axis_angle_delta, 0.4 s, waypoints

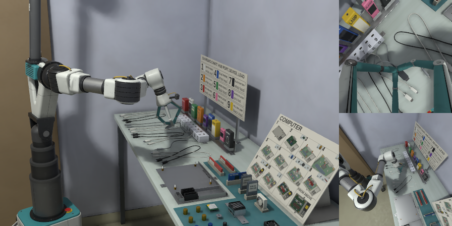R 561 -394 87, 31 -17 -93, -95 3 -32, 2, tips 0 -3 166, 10 6 168, -7 3 166. Base. Camera -619 -1906 796, 57 76 -31, 80 -60 1

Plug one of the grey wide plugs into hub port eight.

position: 6.4 -0.7 2.7; rotation: -0.44 -0.90 -0.07 20.8; gripper: 0.0; thumb: 0.0 0.2 -0.1; index: -0.5 -0.4 -0.3; middle: 0.3 -0.1 -0.2
base: 0.0 0.0 0.0
